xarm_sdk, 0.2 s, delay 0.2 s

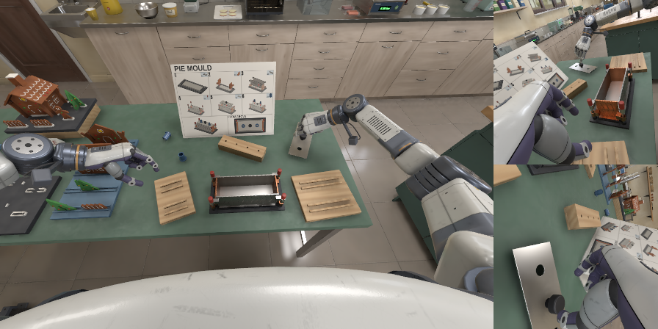R 671 -273 69, 47 9 -88, -15 99 1, 38, tips 15 10 124, 15 83 125, 7 43 74, -10 40 66, -21 39 59. L 413 261 198, -13 -45 -88, -60 74 -29, 26, tips 15 -18 124, 15 -75 126, 7 -44 74, -10 -40 66, -22 -39 59. Base. Head -3 55. Camera 123 -4 646, 57 -3 -82, -5 -100 0
right.set_servo_cartesian([671.3, -273.5, 68.6, 179.1, 28.7, -171.7])
right.set_gripper_position(335)
right.move_thumb(15.4, 10.5, 123.9)
right.move_index(15.0, 83.2, 125.5)
right.move_middle(6.5, 43.4, 74.4)
right.move_ring(-9.6, 40.0, 65.8)
right.move_little(-21.1, 38.6, 59.1)
left.set_servo_cartesian([412.7, 261.4, 198.0, -161.8, -21.9, -147.8])
left.set_gripper_position(233)
left.move_thumb(15.0, -18.3, 124.2)
left.move_index(15.2, -75.3, 125.5)
left.move_middle(6.7, -43.9, 73.8)
left.move_ring(-9.9, -40.2, 65.8)
left.move_little(-21.6, -39.0, 59.4)
base.move(0.0, 0.0, 0.0)
head.move(-2.9, 55.1)

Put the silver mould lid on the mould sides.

right.set_servo_cartesian([687.5, -286.5, 63.6, 179.6, 28.5, -170.4])
right.set_gripper_position(337)
right.move_thumb(15.4, 10.6, 123.9)
right.move_index(15.4, 82.3, 124.9)
right.move_middle(6.6, 43.4, 74.5)
right.move_ring(-9.7, 40.0, 65.3)
right.move_little(-20.9, 38.8, 58.7)
left.set_servo_cartesian([412.5, 261.3, 198.0, -161.8, -21.9, -147.8])
left.set_gripper_position(235)
left.move_thumb(14.7, -17.9, 124.7)
left.move_index(15.2, -76.1, 124.7)
left.move_middle(6.7, -43.9, 73.9)
left.move_ring(-9.9, -40.2, 65.4)
left.move_little(-21.6, -39.1, 59.8)
base.move(0.0, 0.1, 0.0)
head.move(-3.0, 55.0)
